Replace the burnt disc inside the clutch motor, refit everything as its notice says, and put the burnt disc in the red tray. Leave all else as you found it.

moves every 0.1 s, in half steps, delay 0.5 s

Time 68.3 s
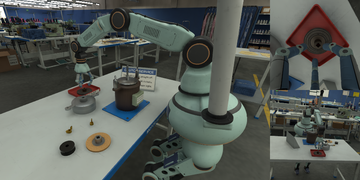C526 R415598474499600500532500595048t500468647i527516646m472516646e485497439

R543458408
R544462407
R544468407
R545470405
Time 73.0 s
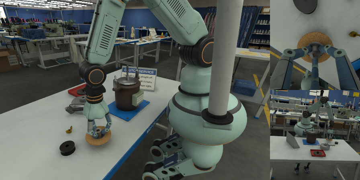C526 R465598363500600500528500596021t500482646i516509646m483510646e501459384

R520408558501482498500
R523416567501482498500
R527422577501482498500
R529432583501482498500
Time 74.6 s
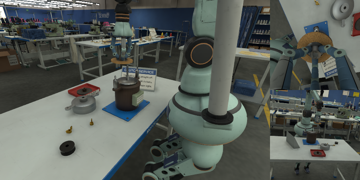C526 R487536422499600499477501597021t500482646i516509646m483510646e560431403

hold
R500508500
R501516498
R503520499
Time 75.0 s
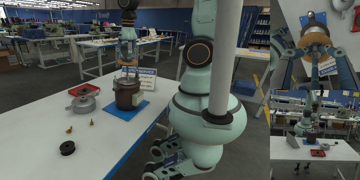C526 R492542434500600500471500596021t500482646i516509646m483510646e557431403

R502522501
R500528500
R500534500
R500540500
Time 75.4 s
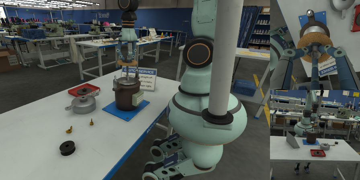C526 R492543434500600500471500596021t500482646i516509646m483510646e557431403

R500542500500498500500
R500544500
R500542500500500500500
R500532500
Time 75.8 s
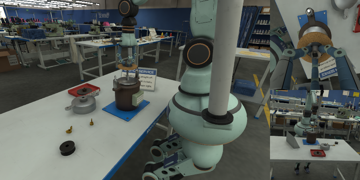C526 R492548434500600500471500596021t500482646i516509646m483510646e553431405

R502522501
R502520501
R500518500
R500518500
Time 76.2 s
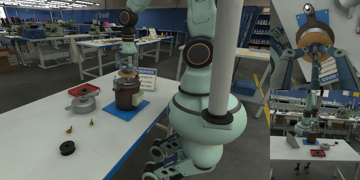C526 R492559434500600500470500595021t500482646i516509646m483510646e547433408

R501516498
hold
R502502501
hold
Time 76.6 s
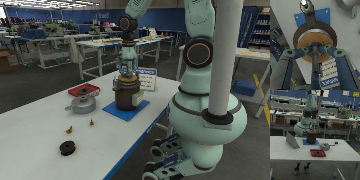C526 R492564434500600500470500595021t500482646i516509646m483510646e542434410

hold
Rt500515493i480488488m520489489
Rt500505498i493496497m507496497
R500500500t500499500i501500500m499500500
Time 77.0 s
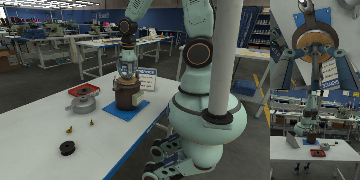C526 R492567434500600500470500595021t500482646i517509646m483510646e539435411

Rt500497500i502501500m497501500
Rt500495500i504502500m496502500
Rt500490500i508505500m492505500
Rm493504500
Rt500493500i505503500
Rt500498500
hold
Rt500498500i502501500m498501500
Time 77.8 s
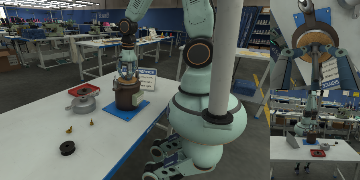C526 R492567434500600500470500595030t500478646i520511646m480512646e539435411

hold
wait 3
R500464500
R500426500
R501408498
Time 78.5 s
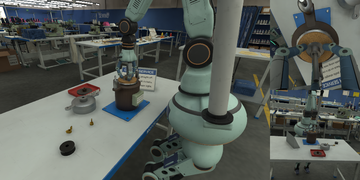C526 R492567434500600500470500595047t500468646i528516646m473516646e539435411

R498406499t500493500i506504500m494503500
R485424497498504499500
R469448497498508499500i505503500
R441482492501512498500
R415508488501516498500
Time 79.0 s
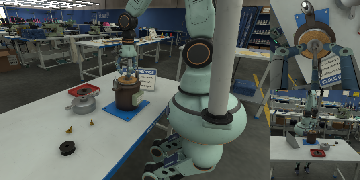C526 R492559434500600500470500595048t500468646i528516646m472516646e546433408

R402528486500520500500
R399540487499524502500
R403548487499526502500
R405554489499526502500
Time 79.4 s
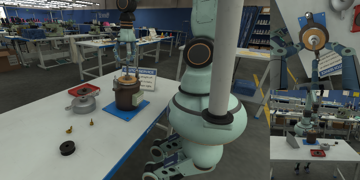C526 R489542434500600500473500596060t500461646i533519646m467519646e554431404

R405558489499526502500
R409562489501526503500
R415570488501524503500
R421576489499524502500
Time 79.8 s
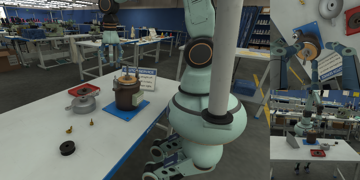C526 R469547431501600500488500599061t500461646i534520646m467519646e537436410

R429584492499524502500
R441590492501522503500
R460586496501518503500
R479574499501514503500
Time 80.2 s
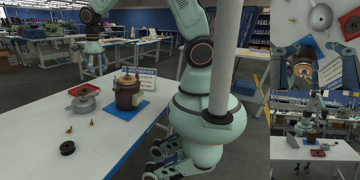C526 R448559429501600500508500600062t500461646i534520646m467519646e516446413

R493544500
hold
hold
R500500500
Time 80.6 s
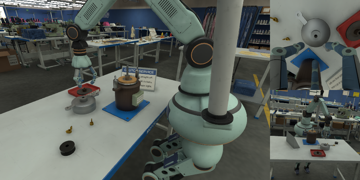C526 R433577427501600500525500597062t500461646i534520646m467519646e499461415

hold
hold
hold
hold
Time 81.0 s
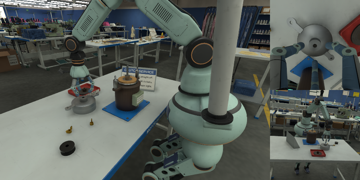C526 R430587427501600500531499595062t500461646i534520646m467519646e494467415

hold
R500524500
R500546500t500505500i495497500m504498500
R499552502t500511500i490494500m510495500
R500544500t500511500i490494500
R503526499t500511500i490494500m509495500
Rt500511500i490494500m509494500
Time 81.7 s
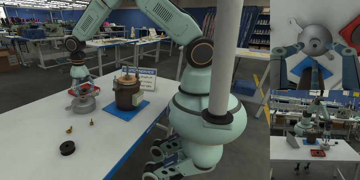C526 R430587427500600500531500595062t500461646i534520646m467519646e494467415

Rt500499500i495497500m499500500
Rt500511495i485491492m514492493
Rt500523488i472484481m528484482
R500502500t500527486i468482477m532481479
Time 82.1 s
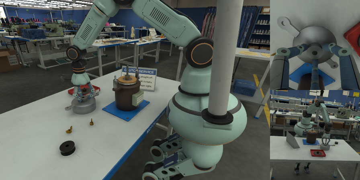C526 R430598427500600500531500595042t500471646i525514647m475515646e490473416

Rt500522490i474485484m526485486
Rt500523489i473484483m527483484
Rt500526487i469482479m530481481
Rt500528484i466480475m533479477
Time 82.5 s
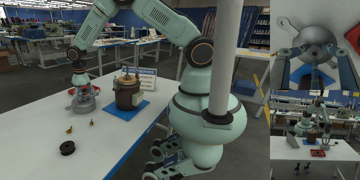C526 R430598427500600500531500595037t500473646i522513647m477514646e489473416

R500496500t500530484i465479474m534478476
R500474500
R500444500
R502416501
R504396500
R509390501
